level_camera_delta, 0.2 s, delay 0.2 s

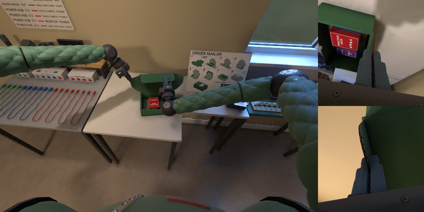R 40 535 658, -8 -17 98, -1 98 17, 2. L -179 568 681, 44 90 -1, -7 5 100, 2. Base. Head 0 50. Camera 753, 0 77 64, 100 0 0

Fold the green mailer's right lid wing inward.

R502466490430502495542 L500500499500500499498 B500500501
